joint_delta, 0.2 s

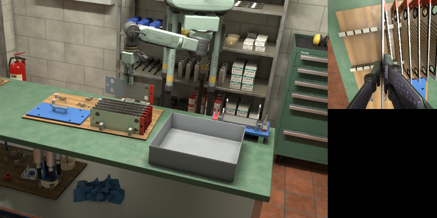R joints 9 105 81 72 80 102 -143, 651 -430 199, 3 -1 -100, 87 -50 3, 3. Torso joints 602. Base. Camera 2414 -536 870, -90 14 -42, 13 99 7

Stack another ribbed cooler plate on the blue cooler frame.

R493512490521515498648497 B500500500
